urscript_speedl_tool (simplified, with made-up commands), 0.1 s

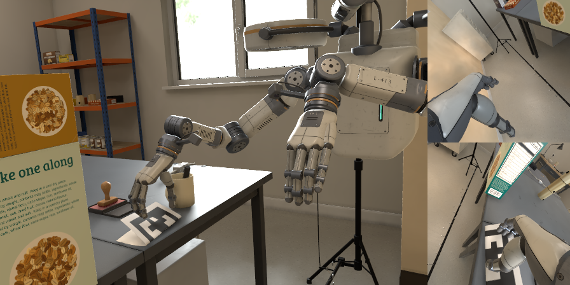R -167 322 905, 5 100 -2, -78 3 -62, 67, tips 15 5 125, 21 88 126, 4 88 126, -13 88 121, -28 90 109. L 150 205 641, 0 100 0, 54 0 84, 96, tips 15 12 123, 21 -106 124, 4 -106 125, -13 -107 122, -28 -104 102. Camera 1136, -1 17 98, 100 7 0

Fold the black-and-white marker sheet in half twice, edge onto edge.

right: speedl(in_tool([-0.036, 0.005, -0.002, -0.01, -0.04, -0.74]), a=5)
right: rq_move(76)
right: set_thumb([0.000, 0.000, 0.000])
right: set_index([0.000, 0.000, 0.000])
right: set_middle([0.000, 0.000, 0.000])
right: set_ring([0.000, 0.000, 0.000])
right: set_little([0.000, 0.000, 0.000])
left: speedl(in_tool([0.000, 0.000, 0.000, 0.00, 0.00, 0.00]), a=5)
left: rq_move(0)
left: set_thumb([0.000, 0.000, 0.000])
left: set_index([0.000, 0.000, 0.000])
left: set_middle([0.000, 0.000, 0.000])
left: set_ring([0.000, 0.000, 0.000])
left: set_little([0.000, 0.000, 0.000])
